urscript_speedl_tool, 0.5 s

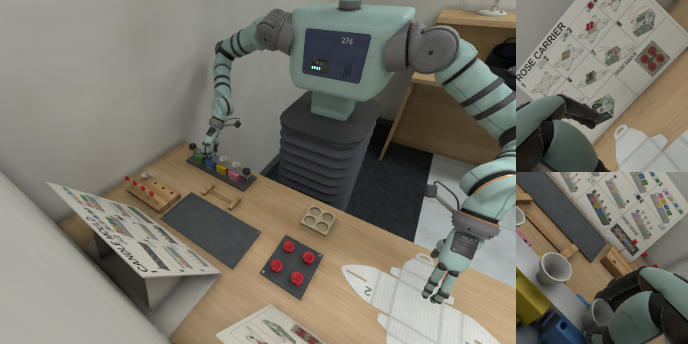R -213 601 771, -7 100 -6, -58 -9 -81, 12, tips 13 28 104, 20 54 105, 5 52 104. L 339 486 211, 0 100 0, 56 0 83, 81, tips 13 10 103, 18 -89 104, 3 -89 105. Base. Camera 1467, -2 67 74, 100 3 0

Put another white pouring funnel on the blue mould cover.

speedl(in_tool([0.001, -0.001, 0.001, 0.00, 0.00, 0.00]), a=5) # right
rq_move(192) # right
set_thumb([-0.002, -0.018, 0.003]) # right
set_index([0.002, 0.013, 0.001]) # right
set_middle([0.000, 0.009, 0.001]) # right
speedl(in_tool([0.000, 0.000, 0.000, 0.00, 0.00, 0.00]), a=5) # left
rq_move(0) # left
set_thumb([0.000, 0.000, 0.000]) # left
set_index([0.000, 0.000, 0.000]) # left
set_middle([0.000, 0.000, 0.000]) # left
set_base([0.000, 0.000, 0.000])
